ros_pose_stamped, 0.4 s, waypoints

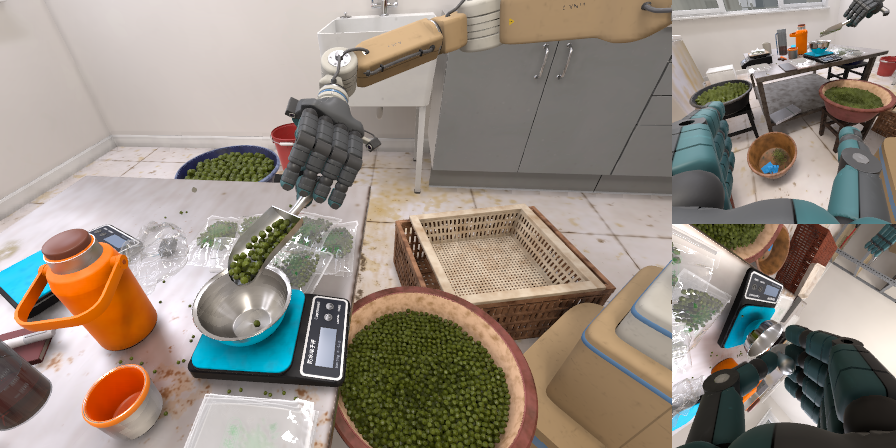R 564 -533 806, 67 58 -46, -11 69 72, 8, tips 0 -22 179, 43 12 183, 14 12 183, -14 12 183, -43 12 182. L 625 354 680, 42 -86 -28, -91 -42 -8, 156, tips 0 97 180, 43 -93 183, 14 -93 183, -14 -93 183, -43 -93 183. Camera 788 -114 1096, -43 -66 -61, -81 58 -6
right_pose: {position: {x: 0.5643, y: -0.5326, z: 0.8056}, orientation: {x: 0.096, y: 0.849, z: 0.382, w: 0.353}}
right_gripper: {position: 0.0082}
right_thumb: {thumb_x: 0.0000, thumb_y: -0.0217, thumb_z: 0.1788}
right_index: {index_x: 0.0427, index_y: 0.0123, index_z: 0.1825}
right_middle: {middle_x: 0.0142, middle_y: 0.0123, middle_z: 0.1825}
right_ring: {ring_x: -0.0142, ring_y: 0.0123, ring_z: 0.1825}
right_little: {little_x: -0.0427, little_y: 0.0122, little_z: 0.1825}
left_pose: {position: {x: 0.6253, y: 0.3542, z: 0.6804}, orientation: {x: 0.662, y: -0.452, z: 0.519, w: 0.297}}
left_gripper: {position: 0.1564}
left_thumb: {thumb_x: 0.0000, thumb_y: 0.0966, thumb_z: 0.1802}
left_index: {index_x: 0.0427, index_y: -0.0934, index_z: 0.1834}
left_middle: {middle_x: 0.0142, middle_y: -0.0934, middle_z: 0.1834}
left_ring: {ring_x: -0.0142, ring_y: -0.0934, ring_z: 0.1834}
left_little: {little_x: -0.0427, little_y: -0.0934, little_z: 0.1834}

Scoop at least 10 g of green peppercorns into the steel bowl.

right_pose: {position: {x: 0.5656, y: -0.5311, z: 0.8083}, orientation: {x: 0.099, y: 0.853, z: 0.380, w: 0.344}}
right_gripper: {position: 0.0002}
right_thumb: {thumb_x: 0.0000, thumb_y: -0.0009, thumb_z: 0.1700}
right_index: {index_x: 0.0427, index_y: 0.0033, index_z: 0.1787}
right_middle: {middle_x: 0.0142, middle_y: 0.0024, middle_z: 0.1777}
right_ring: {ring_x: -0.0142, ring_y: 0.0004, ring_z: 0.1767}
right_little: {little_x: -0.0427, little_y: 0.0033, little_z: 0.1787}
left_pose: {position: {x: 0.6253, y: 0.3542, z: 0.6803}, orientation: {x: 0.662, y: -0.451, z: 0.520, w: 0.297}}
